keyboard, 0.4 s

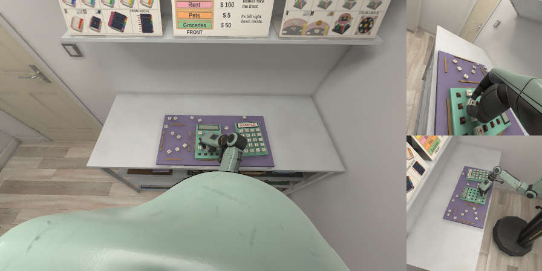R 24 820 420, -7 100 6, -77 -9 63, 6, tips 19 39 148, 21 74 150, 8 54 76, -14 52 67. Base. Camera 1754, 0 85 53, 100 0 0

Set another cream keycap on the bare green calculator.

> d17 f3 s7 q16 x6
